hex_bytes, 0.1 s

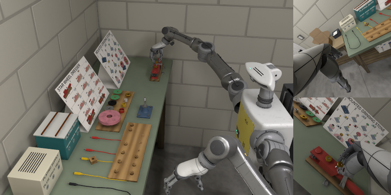R 67 976 2045, 0 100 -1, -100 0 -1, 16, tips 16 32 134, 26 66 136, 7 63 135, -11 46 60. L 135 881 782, 0 100 0, 100 0 2, 104, tips 9 10 133, 25 -112 135, 7 -113 135, -11 -113 131. Base. Camera 1083, 0 53 85, 100 0 0

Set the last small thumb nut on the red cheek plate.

7FD7FB7FE8027F4800FCE800800800800800800800800800800800800800800800800800800000800800800800800800800800800800800800800800800
